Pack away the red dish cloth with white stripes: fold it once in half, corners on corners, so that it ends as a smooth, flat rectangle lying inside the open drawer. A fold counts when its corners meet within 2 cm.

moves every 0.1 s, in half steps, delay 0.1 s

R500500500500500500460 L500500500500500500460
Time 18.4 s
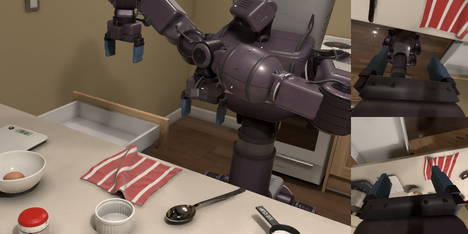C524 R462586566500600499586500449094e454531652 L523610514500600500413499550094e590577459

R498506488500508500460 L493504495500474500460
R498518470500522500460 L484510486500434500460
R494524458500532500500e451534453 L476514481500414500500
R493522461500530500460e473508457 L477512482500418500460
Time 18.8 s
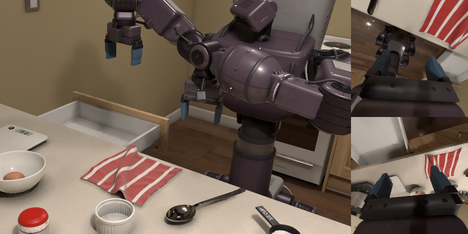C524 R462588562499600500581500441083e450533649 L521611512500600500403500523074e589577459

R496516466500526500464e507468465 L481508485500426500473
R500516466500528500500e528440458 L484508486498422501500
R498524456500532500500e532436445 L478514480498408501500
R492528450500536500500e526446437 L470516477500396500500
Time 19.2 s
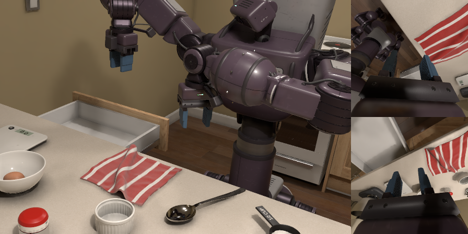C524 R462591556500600500569500428039e450529640 L518613510500600500403500475054e588577460

R492528450498538501500e513466435 L470516477500390500500
R495526451498538501500e505480439 L474512480498390501500
R495528451497538499500e500490439 L476514479498392501500
R493530452499538498500e497496441 L474516480499392503500
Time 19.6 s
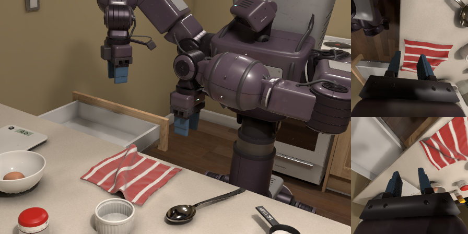C524 R461597546499600500549501413039e453521626 L512616505500600500446500416040e586577461

R495530455500538500500e494502445 L474518480499390503500
R497530459498538501500e496504448 L477516482500390500500
R496530462498538501500e495508451 L479518481500390500500
R495534460500538500500e490514451 L479520481500390500500
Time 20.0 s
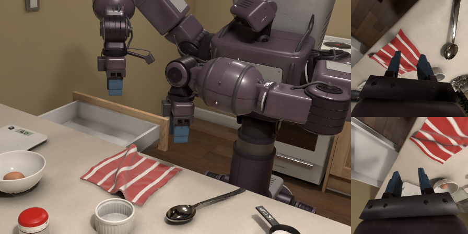C524 R460603536500600500523500403039e452521614 L507620501500600500521500402040e584579461

R494540458500538500500e485522449 L477522482498390501500
R494548458498538501500e484528447 L476524483498390501500
R494556458498538501500e483534446 L476528481498390501500
R495562460500538500500e481540447 L479534481500390500500
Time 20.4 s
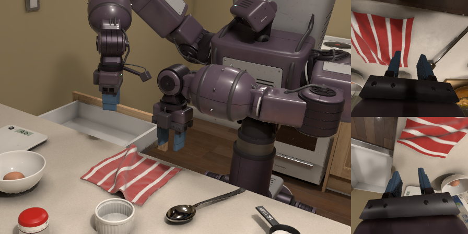C524 R459613527500600500493500400039e450524604 L501625497500600500588500453040e581581463

R497562463500536500500e482542448 L480534483500392500500
R496564471498536501500e481544458 L482534487498392501500
R497566472498538501500e482548460 L483534489498390501500
R498568474498538501500e475560465 L486538489498390501500e491520505
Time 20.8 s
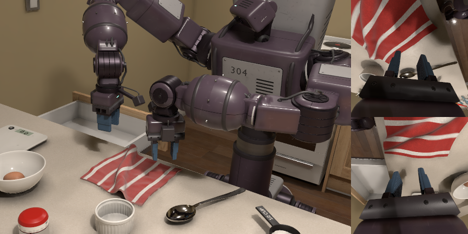C524 R458626519500600500467500406039e447533593 L497631494500600500596500528040e579584464

R496570471500538500500e468576474 L485540485500390500500
R495552478498532501500e474566484 L487524489498410501500
R499530494e485540492 L496516500498450501500
hold
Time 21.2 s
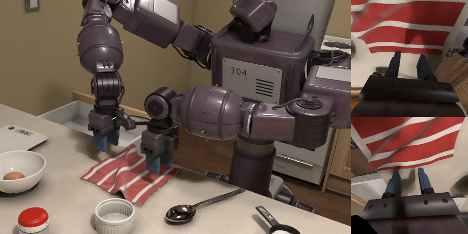C524 R457638515500600500445500416039e441546587 L495638492500600500557500582040e577589465

R499500498500500500500
R500498500
hold
hold
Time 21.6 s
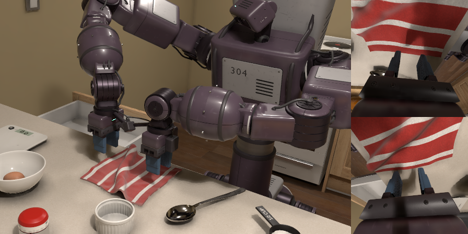C524 R457638514500600500445500417039e441548587 L495638491500600500555500584040e577589465

R502502499
hold
hold
hold
R505518497500502500500e490528498 L495522496500504500500
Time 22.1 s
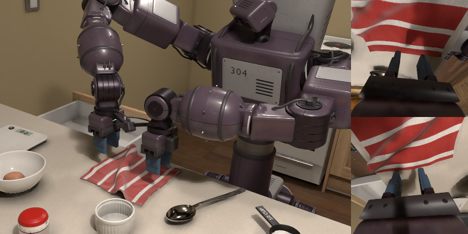C524 R457638514500600500445500417039e441548587 L495638491500600500555500584040e577589465

R512536492500506500500e482554496 L495544494500506500500
R511542494e483554498 L493554495502506499500
R505524497e491528500 L492544493501504502500
R503504501498502501500 L498524496
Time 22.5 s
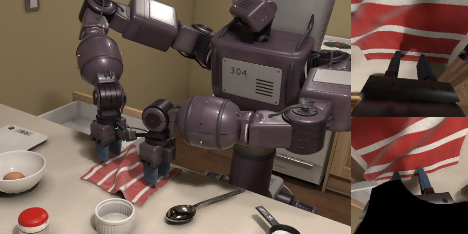C524 R459644513500600500443500418039e438556586 L493646490500600500557500582040e576593466

L501510502500502500500
hold
hold
hold
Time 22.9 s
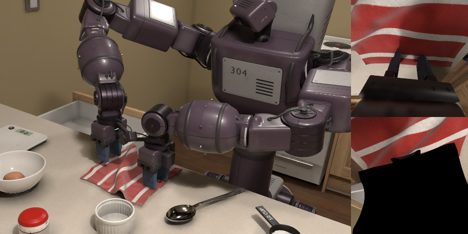C524 R459645513500600500442500419039e438556586 L493649490500600500559500581040e576595466

L502498499
hold
R498500501
hold
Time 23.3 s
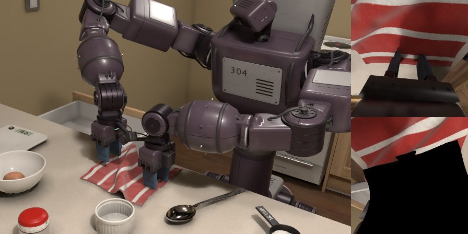C524 R459645513500600500442500419039e438556586 L493649490500600500559500581040e576595466

hold
hold
R500502500 L500504500
R500506500 L500508500
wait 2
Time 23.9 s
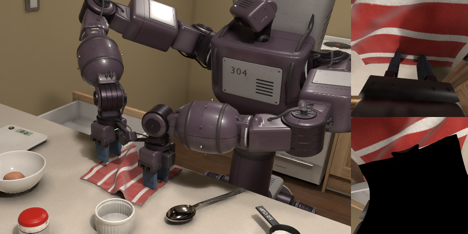C524 R459645513500600500442500419039e438556586 L493649490500600500559500581040e576595466

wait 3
R498500501 L500504500
hold
R500500500499500498500
L500504500
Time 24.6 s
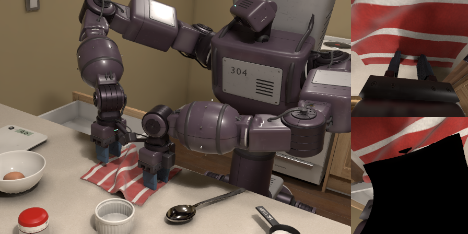C524 R459645513500600500442500419039e438556586 L493649490500600500559500581040e576595466

R500500500
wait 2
R498504501 L500506500
R499506503
hold
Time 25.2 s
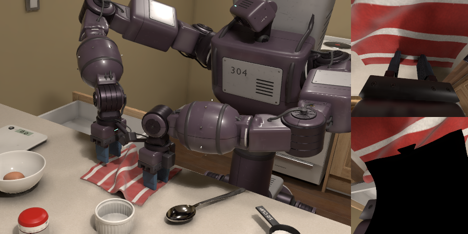C524 R459646513500600499442500419039e438557587 L493649490500600500559500581040e576595466

hold
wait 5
R498504501
R498506501
hold
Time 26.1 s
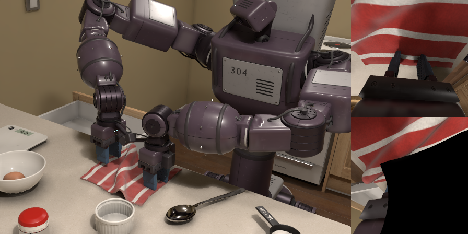C524 R459646514500600499442500419039e438557587 L493649490500600500559500581040e576595466

R500502500
hold
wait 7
R497468499500496500500e508470503
R497442499501492502500e514448506
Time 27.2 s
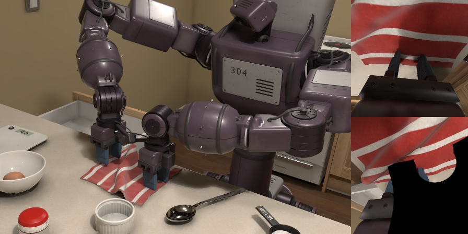C524 R459647514501600499442500418039e438557587 L493649490500600500559500581040e576595466

R499450498e513456507
R501484502
hold
R499500498
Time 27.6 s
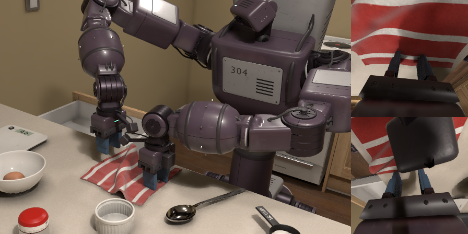C524 R459639514500600500445499417039e440550587 L493649490500600500559500581040e576595466

hold
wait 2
R497500499
hold
hold
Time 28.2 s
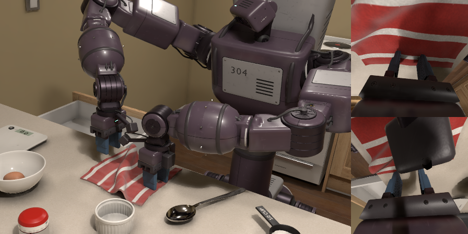C524 R459639514500600500445499417039e440550587 L493649490500600500559500581040e576595466

hold
R499498498 L500504500
R499496498e495504503 L500502500e498508492
Re488512506 Le497516481
R500500500e480524510 L499502498e495524473
